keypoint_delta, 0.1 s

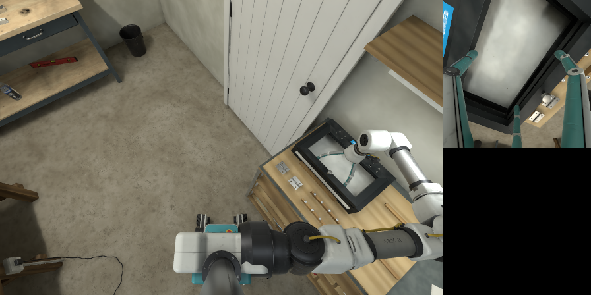R 568 1022 346, 2 100 -1, -82 1 -58, 175, tips 0 -102 197, 86 49 199, -86 49 198. Base. Camera 1950, -1 92 40, 100 1 0

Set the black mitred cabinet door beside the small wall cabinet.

R503507498500499504499500504t500470484i510522490m491521491 B500500500
